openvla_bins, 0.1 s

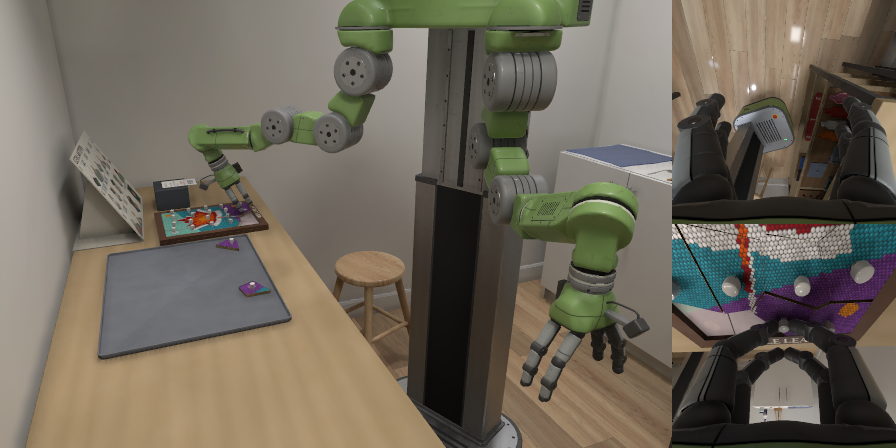R -298 -62 1697, 42 78 46, -32 -34 88, 8, tips 18 -12 146, 18 12 146, -18 7 144, -18 -8 144. L 361 225 791, 1 93 36, -91 16 -38, 126, tips 18 74 147, 18 -74 147, -18 -74 147, -18 74 147. Base. Camera 601, -1 -93 -37

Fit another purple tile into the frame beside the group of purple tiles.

128 128 129 128 128 128 17 128 126 128 128 130 128 128 130 128 128 127 128 128 128 128 128 128 128 255 128 128 128 128 128 128 128 128 128 128 128 128 128 128 128
